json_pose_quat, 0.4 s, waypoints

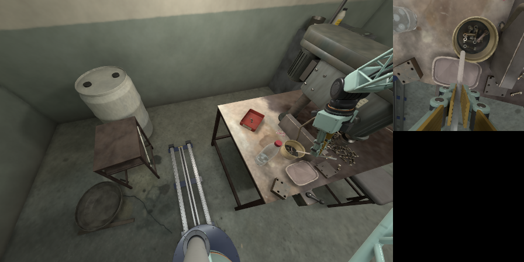R 692 418 204, 6 -37 -93, 99 14 1, 11. Base. Camera -3 280 840, 14 55 -83, 97 -24 0
{"arm": {"position": [0.692, 0.418, 0.204], "rotation": [0.146, 0.643, 0.742, -0.123], "gripper": 0.011}, "base": [0.000, 0.000, 0.000]}

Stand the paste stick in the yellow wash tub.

{"arm": {"position": [0.700, 0.466, 0.204], "rotation": [0.307, 0.570, 0.744, -0.164], "gripper": 0.000}}
